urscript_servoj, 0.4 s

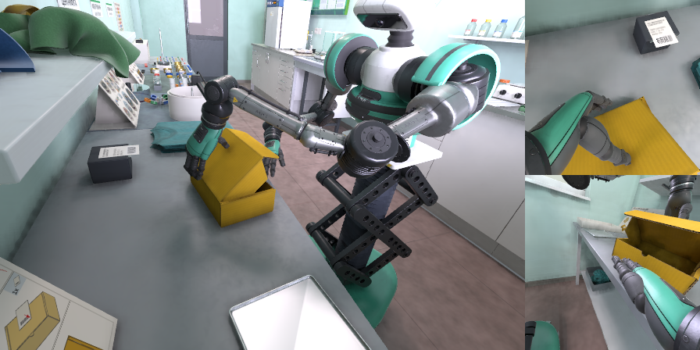R joints -5 35 -13 122 75 -57 -26, 344 -68 779, -16 48 -86, 65 71 27, 29, tips 56 104 75, 27 143 97, 5 153 102, -18 145 98, -40 123 85. L joints 74 15 -53 69 59 -88 66, 596 -2 910, -38 -47 -80, -84 -18 51, 96, tips 15 9 123, 21 -104 125, 4 -106 125, -12 -107 121, -28 -104 102. Torso joints 224. Base. Camera 689 662 1244, -31 -81 -50, -95 32 7
servoj([-0.0955, 0.6125, -0.2262, 2.1356, 1.3008, -1.0031, -0.4477]) # right
rq_move(177) # right
set_thumb([0.056, 0.104, 0.075]) # right
set_index([0.027, 0.143, 0.097]) # right
set_middle([0.005, 0.153, 0.102]) # right
set_ring([-0.018, 0.145, 0.098]) # right
set_little([-0.040, 0.123, 0.085]) # right
servoj([1.2841, 0.2602, -0.9205, 1.2093, 1.0335, -1.5355, 1.1539]) # left
rq_move(0) # left
set_thumb([0.015, 0.009, 0.123]) # left
set_index([0.021, -0.104, 0.125]) # left
set_middle([0.004, -0.106, 0.125]) # left
set_ring([-0.012, -0.107, 0.121]) # left
set_little([-0.028, -0.104, 0.102]) # left
set_torso([0.224])
set_base([0.000, 0.000, 0.0000])

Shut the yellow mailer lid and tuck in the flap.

rq_move(178) # right
set_ring([-0.018, 0.145, 0.097]) # right
servoj([1.3032, 0.2016, -0.9126, 1.0374, 1.0571, -1.5145, 1.0783]) # left
set_thumb([0.015, 0.008, 0.123]) # left
set_index([0.021, -0.106, 0.124]) # left
